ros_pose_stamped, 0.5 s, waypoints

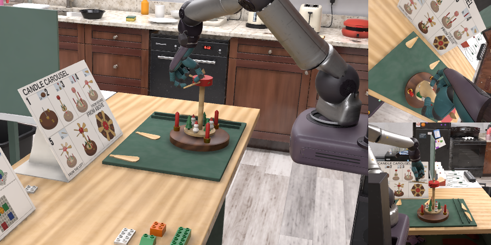R 514 -107 239, -47 -23 -85, 87 2 -48, 18, tips 16 23 107, 17 68 108, 7 45 63, -11 43 56, -22 42 51. Base. Camera -16 1450 689, 31 -89 -33, -94 -35 4
pose: {position: {x: 0.5138, y: -0.1074, z: 0.2388}, orientation: {x: -0.655, y: -0.706, z: 0.251, w: 0.099}}
gripper: {position: 0.0181}
thumb: {thumb_x: 0.0164, thumb_y: 0.0234, thumb_z: 0.1072}
index: {index_x: 0.0174, index_y: 0.0682, index_z: 0.1083}
middle: {middle_x: 0.0067, middle_y: 0.0447, middle_z: 0.0625}
ring: {ring_x: -0.0105, ring_y: 0.0431, ring_z: 0.0558}
little: {little_x: -0.0221, little_y: 0.0422, little_z: 0.0509}
base: {forward: 0.0000, left: 0.0000, turn_left: 0.000}

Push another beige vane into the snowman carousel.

pose: {position: {x: 0.5147, y: -0.1156, z: 0.2368}, orientation: {x: -0.655, y: -0.706, z: 0.251, w: 0.098}}
gripper: {position: 0.0029}
thumb: {thumb_x: 0.0167, thumb_y: 0.0333, thumb_z: 0.1031}
index: {index_x: 0.0195, index_y: 0.0562, index_z: 0.1023}
middle: {middle_x: 0.0067, middle_y: 0.0448, middle_z: 0.0624}
ring: {ring_x: -0.0107, ring_y: 0.0434, ring_z: 0.0556}
little: {little_x: -0.0214, little_y: 0.0414, little_z: 0.0511}
base: {forward: -0.0004, left: -0.0001, turn_left: 0.000}
